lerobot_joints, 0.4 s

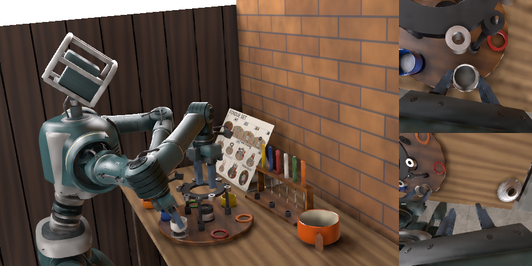R joints 122 77 -98 121 -72 106 -155, 338 -337 277, -1 -1 -100, 35 -94 1, 46. L joints 93 -14 -109 106 -112 82 -55, 300 -118 68, 37 0 -93, 1 -100 0, 56. Torso joints 381. Base. Camera -104 -1618 803, 31 91 -27, 94 -34 -8
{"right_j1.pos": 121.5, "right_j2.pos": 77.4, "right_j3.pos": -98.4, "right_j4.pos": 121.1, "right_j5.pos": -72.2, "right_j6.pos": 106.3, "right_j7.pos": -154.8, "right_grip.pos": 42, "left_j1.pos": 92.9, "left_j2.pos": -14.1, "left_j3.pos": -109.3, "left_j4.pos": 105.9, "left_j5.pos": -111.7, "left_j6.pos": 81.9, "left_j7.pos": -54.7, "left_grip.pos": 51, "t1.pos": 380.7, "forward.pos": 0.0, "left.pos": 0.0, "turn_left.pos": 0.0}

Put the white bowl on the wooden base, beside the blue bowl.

{"right_j1.pos": 121.5, "right_j2.pos": 77.4, "right_j3.pos": -98.4, "right_j4.pos": 121.1, "right_j5.pos": -72.2, "right_j6.pos": 106.3, "right_j7.pos": -154.8, "right_grip.pos": 42, "left_j1.pos": 91.5, "left_j2.pos": -14.5, "left_j3.pos": -111.2, "left_j4.pos": 105.0, "left_j5.pos": -113.3, "left_j6.pos": 80.7, "left_j7.pos": -54.2, "left_grip.pos": 43, "t1.pos": 380.7, "forward.pos": 0.0, "left.pos": 0.0, "turn_left.pos": 0.0}
